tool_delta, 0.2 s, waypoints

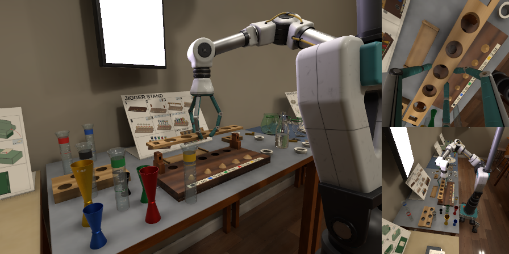R 39 187 720, 0 100 1, 59 1 -81, 55, tips 0 -46 199, 22 17 198, -23 16 198. Base. Camera 308, -1 21 98, 100 3 0

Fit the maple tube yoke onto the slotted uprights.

R500503503500500500485t500529495i501480497m499480497 B500500500
